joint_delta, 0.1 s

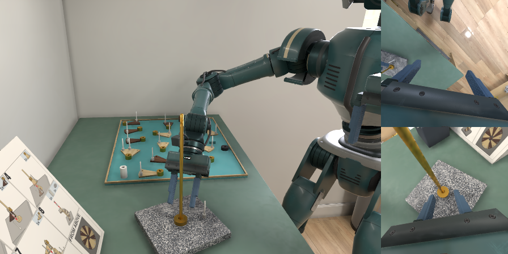R joints 55 49 -72 95 -119 41 9, 570 -173 62, 53 41 -74, 61 -79 0, 46. L joints 98 47 -75 117 -76 106 -108, 379 174 292, 0 0 -100, 0 100 0, 110. Torso joints 363. Base. Camera 936 307 504, -59 -72 -37, -78 62 2

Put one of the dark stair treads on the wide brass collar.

R486564532595417551649489 B500500500
